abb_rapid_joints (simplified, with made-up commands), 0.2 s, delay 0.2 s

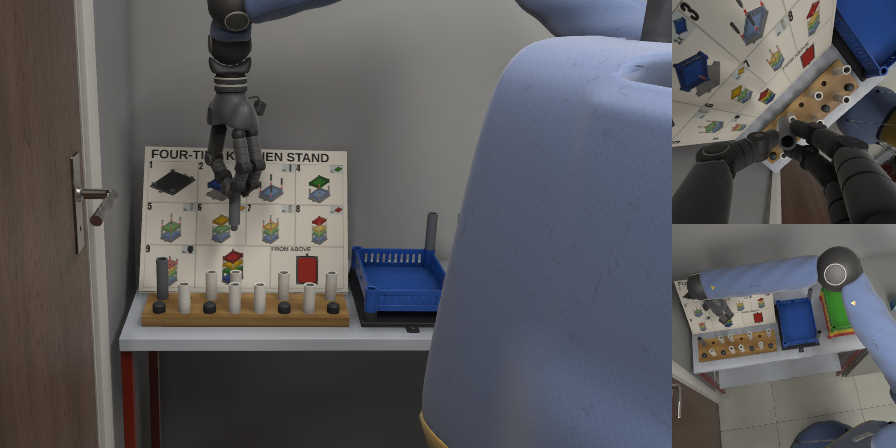R joints 121 -3 -128 74 -62 42 -32, 853 128 234, -5 -1 -100, -95 -32 5, 6, tips 0 -16 175, 15 16 178, -15 10 176. Torso joints 557. Camera -477 667 641, 82 -47 -31, -49 -87 5
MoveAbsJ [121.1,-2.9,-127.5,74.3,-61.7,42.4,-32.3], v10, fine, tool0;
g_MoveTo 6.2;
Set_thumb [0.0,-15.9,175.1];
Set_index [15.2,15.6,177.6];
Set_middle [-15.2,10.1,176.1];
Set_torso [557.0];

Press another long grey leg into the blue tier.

MoveAbsJ [123.4,2.9,-129.1,80.5,-62.4,40.1,-63.3], v300, fine, tool0;
g_MoveTo 0.0;
Set_thumb [0.0,10.2,161.1];
Set_index [15.2,-7.3,166.7];
Set_middle [-15.2,-6.5,168.9];
Set_torso [556.0];
